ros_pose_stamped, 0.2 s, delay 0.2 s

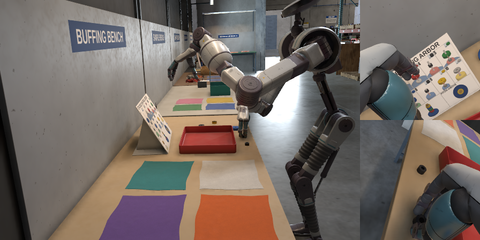R 432 144 21, 0 0 -100, 24 97 0, 16, tips 22 40 153, 30 76 154, 5 77 154. L 776 151 376, 0 0 -100, -100 0 0, 119, tips 22 14 152, 30 -130 154, 6 -130 154. Base. Camera 614 2005 586, 10 -96 -24, -99 -9 -5
right_pose: {position: {x: 0.4320, y: 0.1438, z: 0.0206}, orientation: {x: -0.120, y: -0.993, z: 0.002, w: 0.001}}
right_gripper: {position: 0.0157}
right_thumb: {thumb_x: 0.0215, thumb_y: 0.0401, thumb_z: 0.1532}
right_index: {index_x: 0.0297, index_y: 0.0756, index_z: 0.1543}
right_middle: {middle_x: 0.0055, middle_y: 0.0768, middle_z: 0.1543}
left_pose: {position: {x: 0.7762, y: 0.1506, z: 0.3755}, orientation: {x: -0.707, y: 0.707, z: 0.001, w: 0.001}}
left_gripper: {position: 0.1190}
left_thumb: {thumb_x: 0.0216, thumb_y: 0.0136, thumb_z: 0.1519}
left_index: {index_x: 0.0299, index_y: -0.1296, index_z: 0.1536}
left_middle: {middle_x: 0.0058, middle_y: -0.1301, middle_z: 0.1545}
base: {forward: 0.0000, left: 0.0000, turn_left: 0.000}

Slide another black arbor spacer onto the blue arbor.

right_pose: {position: {x: 0.4321, y: 0.1439, z: 0.0204}, orientation: {x: -0.119, y: -0.993, z: 0.000, w: 0.000}}
right_gripper: {position: 0.0006}
right_thumb: {thumb_x: 0.0215, thumb_y: 0.0462, thumb_z: 0.1515}
right_index: {index_x: 0.0299, index_y: 0.0716, index_z: 0.1530}
right_middle: {middle_x: 0.0064, middle_y: 0.0751, middle_z: 0.1536}
left_pose: {position: {x: 0.7763, y: 0.1506, z: 0.3756}, orientation: {x: -0.707, y: 0.707, z: 0.001, w: 0.001}}
base: {forward: -0.0001, left: -0.0001, turn_left: 0.000}
